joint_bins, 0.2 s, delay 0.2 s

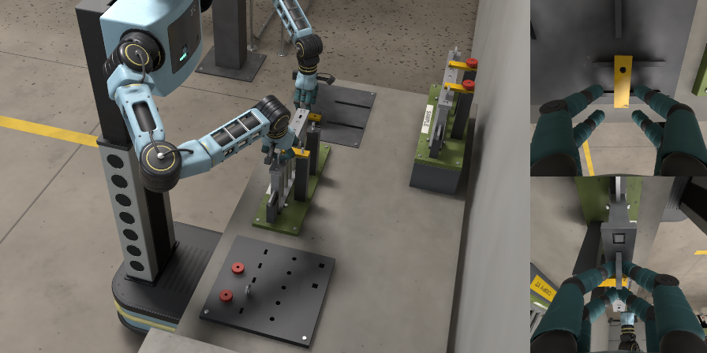R joints 52 50 -64 115 -98 74 56, 416 -92 193, -1 44 -90, -100 -1 1, 0, tips 18 -8 131, 19 8 131, -19 4 130, -19 -6 130. L joints 58 72 -94 109 -112 61 -49, 376 332 45, 0 0 -100, -2 -100 0, 35, tips 19 26 131, 19 -26 131, -19 -26 131, -19 26 131. Torso joints 809. Base. Camera 779 -1359 1319, -23 70 -68, 95 31 0

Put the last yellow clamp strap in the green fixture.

128 128 128 128 128 128 128 0 128 128 128 128 128 128 128 128 128 128 128 128 128 128 128 128 128 128 129 81 128 128 128 128 128 128 128 128 128 128 128 128 128 128 128 128
